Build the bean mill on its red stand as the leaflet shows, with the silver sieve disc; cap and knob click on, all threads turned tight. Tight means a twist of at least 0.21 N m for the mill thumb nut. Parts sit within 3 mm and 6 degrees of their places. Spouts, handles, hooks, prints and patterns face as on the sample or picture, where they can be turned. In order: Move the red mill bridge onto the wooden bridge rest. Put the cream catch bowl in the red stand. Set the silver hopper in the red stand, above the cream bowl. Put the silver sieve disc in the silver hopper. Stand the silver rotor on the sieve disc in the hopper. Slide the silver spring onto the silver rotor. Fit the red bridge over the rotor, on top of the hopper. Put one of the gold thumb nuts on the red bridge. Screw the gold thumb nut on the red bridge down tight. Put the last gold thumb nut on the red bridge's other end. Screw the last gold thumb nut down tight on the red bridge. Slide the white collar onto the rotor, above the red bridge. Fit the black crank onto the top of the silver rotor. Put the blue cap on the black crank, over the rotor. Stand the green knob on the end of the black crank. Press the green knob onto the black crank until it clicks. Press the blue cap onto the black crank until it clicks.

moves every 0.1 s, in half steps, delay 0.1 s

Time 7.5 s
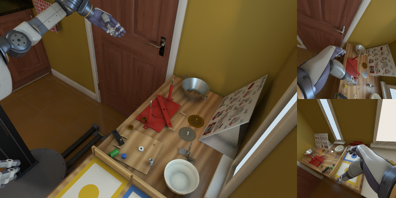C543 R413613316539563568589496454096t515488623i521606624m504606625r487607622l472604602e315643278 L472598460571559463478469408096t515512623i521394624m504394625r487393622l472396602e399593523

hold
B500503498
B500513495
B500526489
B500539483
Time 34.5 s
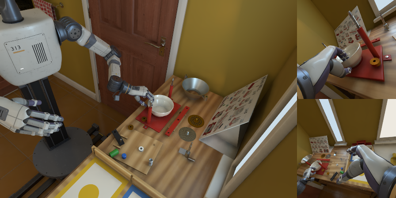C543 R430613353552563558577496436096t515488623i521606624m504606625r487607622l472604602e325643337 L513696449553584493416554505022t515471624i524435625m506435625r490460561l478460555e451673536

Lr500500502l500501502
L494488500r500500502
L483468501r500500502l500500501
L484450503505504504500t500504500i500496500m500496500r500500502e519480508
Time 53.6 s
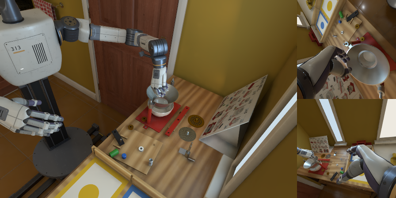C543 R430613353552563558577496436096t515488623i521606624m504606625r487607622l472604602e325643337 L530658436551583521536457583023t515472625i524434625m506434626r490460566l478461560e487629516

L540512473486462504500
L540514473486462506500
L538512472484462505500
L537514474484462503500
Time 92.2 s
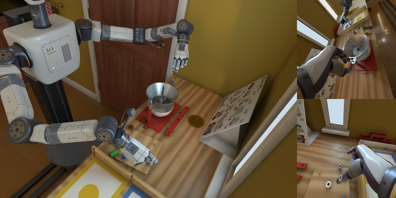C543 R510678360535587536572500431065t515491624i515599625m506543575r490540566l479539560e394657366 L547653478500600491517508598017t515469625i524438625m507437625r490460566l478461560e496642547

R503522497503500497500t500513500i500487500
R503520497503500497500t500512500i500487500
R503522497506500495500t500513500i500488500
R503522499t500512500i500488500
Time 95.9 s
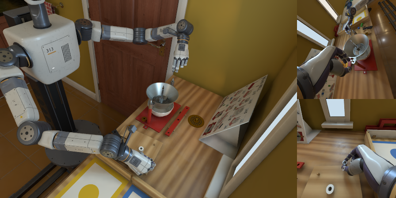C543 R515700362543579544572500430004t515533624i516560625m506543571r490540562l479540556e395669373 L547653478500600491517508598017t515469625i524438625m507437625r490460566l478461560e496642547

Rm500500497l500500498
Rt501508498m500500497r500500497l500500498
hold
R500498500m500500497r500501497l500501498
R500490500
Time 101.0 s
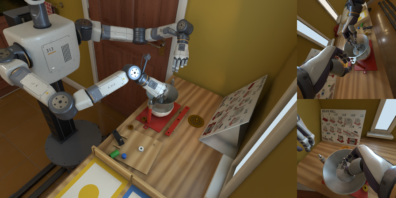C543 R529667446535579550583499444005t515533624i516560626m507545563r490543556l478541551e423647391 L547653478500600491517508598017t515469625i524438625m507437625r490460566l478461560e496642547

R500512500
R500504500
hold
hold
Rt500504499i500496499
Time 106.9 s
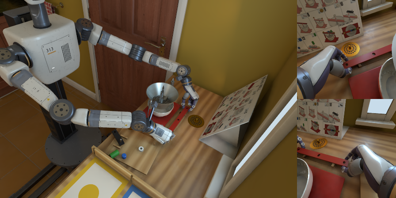C543 R539705405533581548583500444011t515529624i515566624m506543572r490540564l479539558e420659393 L571704453477591466417500556012t515473624i516434625m506457574r490459566l478461560e493661527

Ri501491498m500500497r500500497l500500498 Lt500490497i501511497m500500497r500500497
Rm500500497l500500498 Lt500489497m500500497r500500497l501500497
Ri502490498m500500497r500500497l500501498 Lt501488497i502511497m500500497r500500497
Rt501510498m500500497r500501497l500501498 L500500500m500500497r500500497l500500498
Lm500500497r500500497l500500498
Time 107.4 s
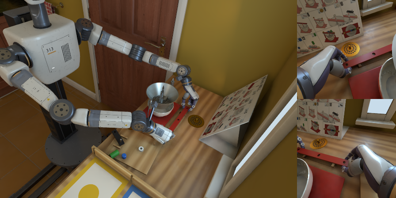C543 R539705405533581548583500444010t515530623i515566624m507544567r490540560l479540554e420659393 L571704453477591466417500556011t515472624i515436625m506456571r490459563l479461557e493661527

Rm500500497r500501498l500501498 Li501511497m500500497r500500497l500500498
hold
Lm500500497r500499497l500499498
R500494500i501489497m500501499r499501499l500501499 L500494500
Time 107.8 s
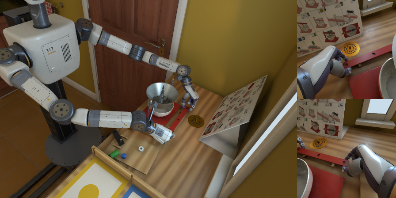C543 R539705405533581548583500444010t515530624i516566625m507544564r490541557l478541552e420659393 L571704453477591466417500556011t515472624i515436625m506456567r490459559l479460554e493661527

R500482500 L500482500m500500497l500499498
R500462500 L500462500
R498440499 L500440500m500499498r499499499l500499499e512472514
R498422499 L499420497e512466514
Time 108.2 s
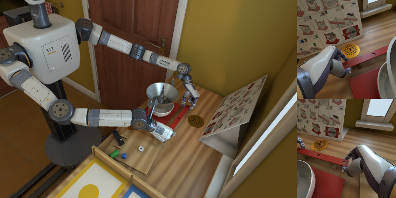C543 R539700405533581548583500444011t515529624i515566625m507544563r490542556l478542551e420657392 L571700453477591466417500556011t515472624i515436625m506456564r490459557l478459552e493660528

R499410497 L498410499
R499406497 L499406497
R499408497e503452482 L499408497
R493412502 L493410502
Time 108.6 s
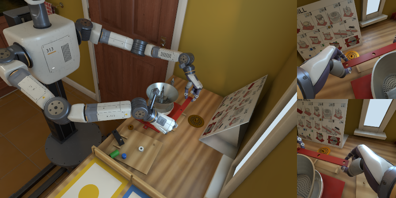C543 R539682405533581548583500444011t515529624i515566625m507544563r490542556l478542551e419651387 L571682453477591466417500556011t515472624i515435625m506455563r490458556l478458551e496653530

R482412509 L482412509
R464420520 L469420520
R451430529 L453430529
R441442536 L443442537
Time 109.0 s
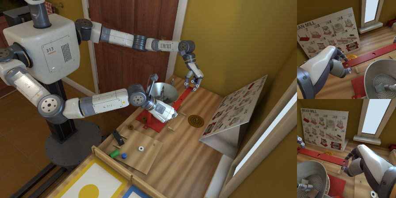C543 R533664408533581548583499444011t516529624i515566625m507544563r490542556l478542551e416642380 L565663456478591466417500556011t515472624i515435625m506455563r490458556l478458551e497647537

R435448541e470486461 L435450541
R432454544e471482464 L434456544e486492571
R431456546499500502500 L431458548501502503500e484486572
R441470542 L441470542
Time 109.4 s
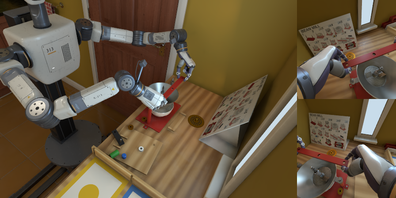C543 R521655416534581548583499443011t516529624i515566625m507544563r490542556l478542551e412640375 L554655463478591466417500555011t515472624i515435625m506455563r490458556l478458551e495647548

R456494533 L456492533
R476510518 L475510519
R489512507 L489512509
R495506503
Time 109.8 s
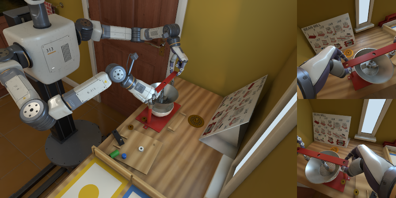C543 R513654422533581548582500443011t516529624i515565625m507544563r490542556l478542551e408640371 L545653469477591467417500556011t515472624i515435625m506455563r490458556l478458551e492646558

L497500501
hold
hold
hold
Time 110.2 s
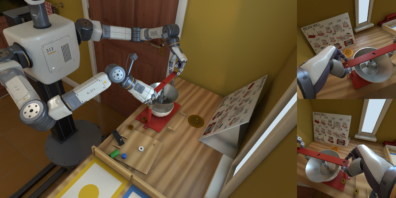C543 R513654422533581548583500444011t516529624i515565625m507544563r490542556l478542551e408640371 L545654470477591467417499556011t515472624i515435625m506455563r490458556l478458551e491646559

hold
hold
R499508502501500498500 L501508503499500497500
R499516504499502497500 L503516503
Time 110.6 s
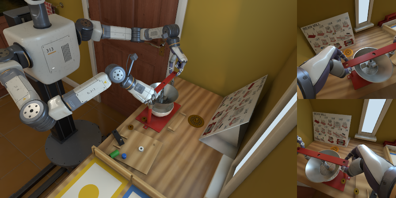C543 R513654422533581548583500444011t516529624i515565625m507544563r490542556l478542551e408640371 L545654470477591467417499556011t515472624i515435625m506455563r490458556l478458551e491646559

R499520502 L502520501
R500518500t500511497r500501500 L502518501
R501518498 L500518500
R498518499 L500518500t500489497r500499499
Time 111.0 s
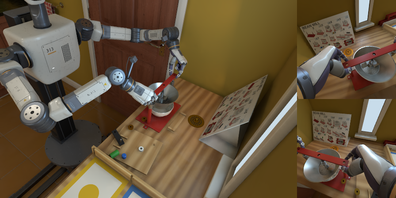C543 R513658423534581547582499443011t516529624i515566625m507544563r490543556l478542551e408643371 L546658470477591466417500556011t515472624i515435625m506455563r490458556l478458551e491648560

hold
R500504500 L500504500
hold
hold
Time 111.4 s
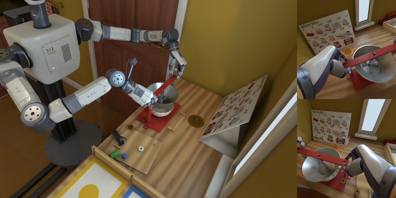C543 R513660423534581547582499443011t515529624i515566625m507544563r490543556l478542551e407644371 L546660470478591466417501556011t515472624i515435625m506455563r490457556l478458551e490649560

hold
R498504499 L499504502
R498508499 L499508502
R498510499 L497510501
R500508500 L500508500
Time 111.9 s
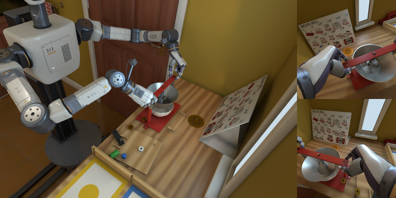C543 R513661423534581547582499443011t515529624i515566625m507544563r490543556l478542551e407645371 L545661470478591466417501556011t515472624i515435625m506455563r490457556l478458551e490649561

R500508500 L500506500
R500506500 L500506500
hold
hold
